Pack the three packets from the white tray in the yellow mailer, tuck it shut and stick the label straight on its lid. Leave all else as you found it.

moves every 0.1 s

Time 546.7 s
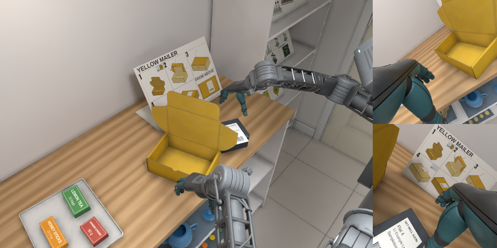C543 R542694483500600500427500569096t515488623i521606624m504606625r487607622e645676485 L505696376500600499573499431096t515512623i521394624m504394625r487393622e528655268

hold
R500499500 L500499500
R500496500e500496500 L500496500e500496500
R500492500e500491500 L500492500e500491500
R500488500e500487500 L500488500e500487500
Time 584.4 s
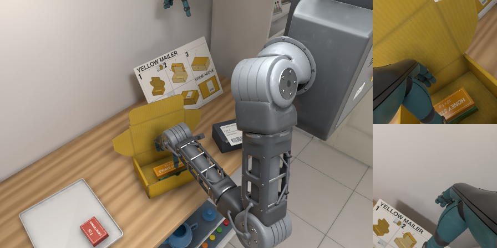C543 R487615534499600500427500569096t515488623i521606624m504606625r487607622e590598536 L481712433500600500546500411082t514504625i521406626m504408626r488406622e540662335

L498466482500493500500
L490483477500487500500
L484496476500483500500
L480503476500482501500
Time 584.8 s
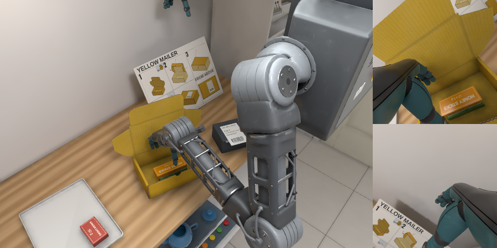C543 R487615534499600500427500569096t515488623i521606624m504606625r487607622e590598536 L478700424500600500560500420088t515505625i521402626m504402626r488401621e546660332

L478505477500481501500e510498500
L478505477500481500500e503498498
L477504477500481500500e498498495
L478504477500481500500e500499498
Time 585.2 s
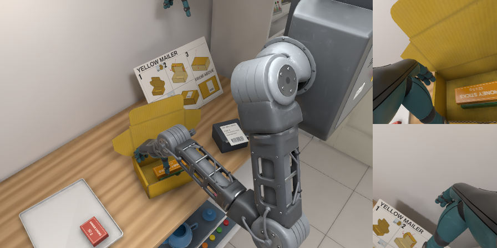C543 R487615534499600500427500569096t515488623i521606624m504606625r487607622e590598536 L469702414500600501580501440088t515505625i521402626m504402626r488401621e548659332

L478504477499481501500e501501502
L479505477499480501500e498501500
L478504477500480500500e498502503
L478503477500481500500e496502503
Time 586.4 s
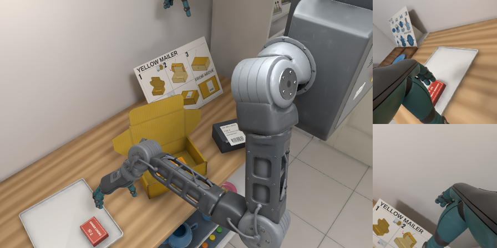C543 R487615534500600500427500569096t515488623i521606624m504606625r487607622e590598536 L441707384499600500598501522088t515505625i521402626m504402626r488401621e541663338

L479503476500481500500e485505509
L478503476500481500500e484505512
L479503477500481499500
L479502477500481499500
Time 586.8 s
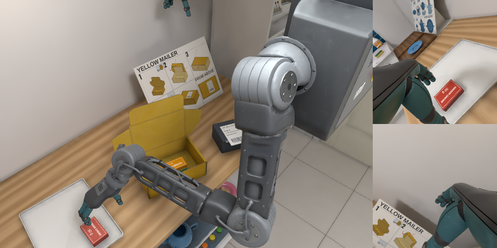C543 R487615534499600500427500569096t515488623i521606624m504606625r487607622e590597536 L432708375499600500589501546088t515505625i521402626m504402626r488401621e535666343

L480503477500481500500
L481503478499482500500
L488502486499489500500
hold
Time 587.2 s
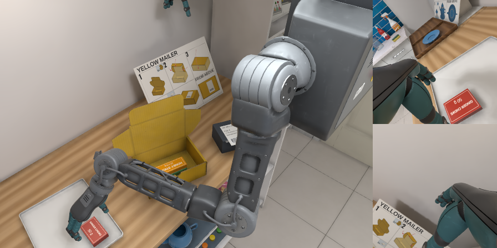C543 R487615534499600500427500569096t515488623i521606624m504606625r487607622e590598536 L424709366500600500574500568088t515505625i521402626m504401626r488401621e528667349

hold
L500500500500500500500
L499501501t500496500i500504500m500504500r500506500
L495511506
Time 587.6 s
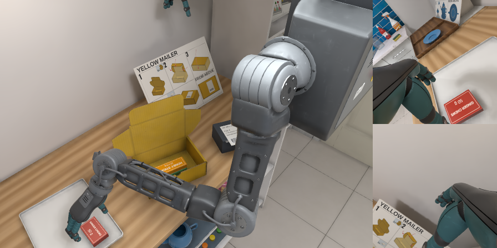C543 R487615534499600500427500569096t515488623i521606624m504606625r487607622e590598536 L424709365500600500573500569086t515504625i521403626m504402626r488403621e528667350

L490522512t500496500i500504500m500504500r500506500
L489528514t500496500i500504500m500504500r500506500
L491530512t500496500i500504500m500504500r500506500
L494530507t500497500i500504500m500504500r500505500e492500505
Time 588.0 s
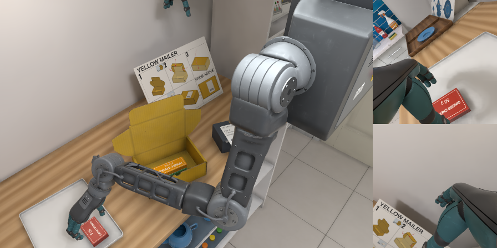C543 R487615534500600500427500569096t515488623i521606624m504606625r487607622e590598536 L419720370500600500573500569075t515498625i521409626m505408626r488411621e524668355

L497527504t500497500i500504500m499504500r500505500
L499522501t500497500i500504500m499505500r500505500
L500518501t500497500i500504500m500505500r500505500
L500510501t500497500i500504500m500505500r500505500
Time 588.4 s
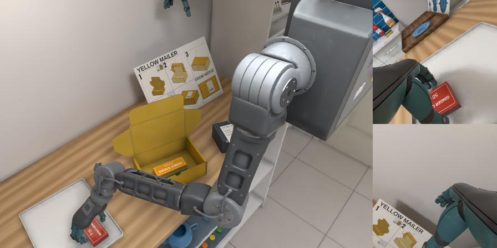C543 R487615534500600500427500569096t515488623i521606624m504606625r487607622e590598536 L419730371500600500573500569066t515495625i521414626m504414626r488418621e522668356

Lt500497500i500504500m500505500r500505500
Lt500497500i500504500m500506500r500505500
Lt500496500i500505500m500506500r500505500
Li500505500m500506500r500505500
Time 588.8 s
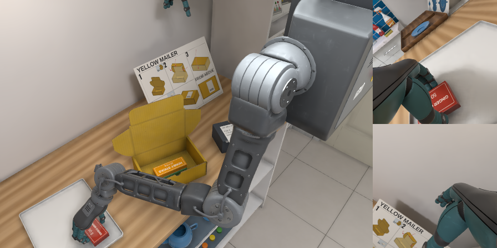C543 R487615534499600500427500569096t515488623i521606624m504606625r487607622e590598536 L419731371500600500573500569056t516491625i521419626m504421626r488423621e522668356

Lt499501500i500505500m500506500r500501500
Li500505500m500506500r500499500
Li500506500m500501500
Li500506500m500499499
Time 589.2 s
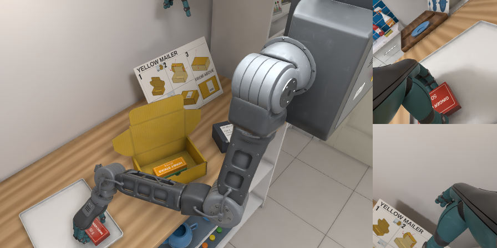C543 R487615534499600500427500569096t515488623i521606624m504606625r487607622e590598536 L419731371500600500573500569053t515493625i521425626m504426626r488424621e522668356

Lt500498500i500502500m500503499
L500498500t501492500i500503499m500505499r500501500
L500489500t501486499i500506498m500506499
L500478500t501485499i500507498r500502500
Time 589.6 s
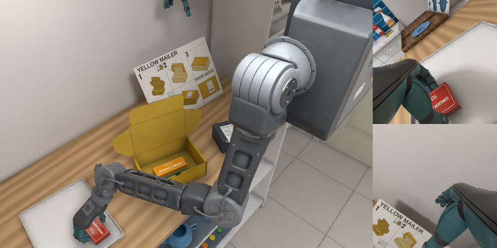C543 R487615534500600500427500569096t515488623i521606624m504606625r487607622e590598536 L419729371500600500573500569051t515493625i521427625m504427625r488424621e522668356

L500466501t500485499i500508499m500506499
L501459504500501499500r500502500
L504457515499506497500
L508460527497511495500r500502500e492498499
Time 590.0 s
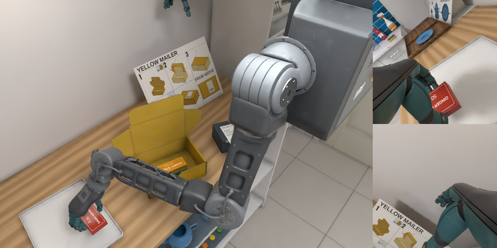C543 R487615534499600500427500569096t515488623i521606624m504606625r487607622e590598536 L420713374501600499575499566050t515492624i521427626m504427626r488426622e522668355

L512466536497514493500e490498501
L514471539498516493500e490499503
L516474538499518493500
L516477534500518493500
